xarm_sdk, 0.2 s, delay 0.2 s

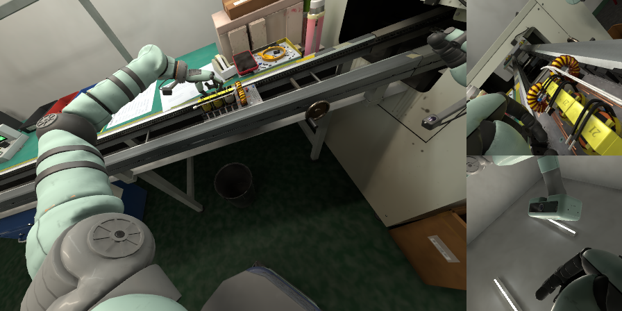R 606 -6 959, 12 88 47, -84 -17 52, 9, tips 13 24 104, 13 55 105, 6 36 62. L 613 454 797, 16 -16 -97, -64 73 -23, 2, tips 15 -27 91, 15 -52 92, 3 -31 53. Camera 290 56 1100, 35 50 -79, 55 -79 -27
right.set_servo_cartesian([606.4, -6.4, 958.6, 48.1, 45.5, 139.9])
right.set_gripper_position(93)
right.move_thumb(12.6, 24.4, 104.2)
right.move_index(13.0, 55.1, 105.3)
right.move_middle(5.7, 36.4, 61.7)
left.set_servo_cartesian([613.4, 454.4, 797.5, -166.9, 0.8, -138.5])
left.set_gripper_position(22)
left.move_thumb(15.1, -27.0, 90.8)
left.move_index(14.8, -52.3, 91.7)
left.move_middle(2.9, -31.2, 52.9)

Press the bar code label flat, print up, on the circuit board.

right.set_servo_cartesian([605.9, -6.5, 958.9, 48.0, 45.5, 139.8])
right.set_gripper_position(98)
right.move_thumb(12.7, 25.0, 104.2)
right.move_index(12.6, 55.6, 104.5)
right.move_middle(5.6, 36.4, 61.9)
left.set_servo_cartesian([609.8, 450.9, 795.5, -166.1, 1.8, -138.5])
left.set_gripper_position(27)
left.move_thumb(15.0, -26.9, 90.9)
left.move_index(14.3, -52.1, 91.6)
left.move_middle(2.9, -31.2, 52.8)
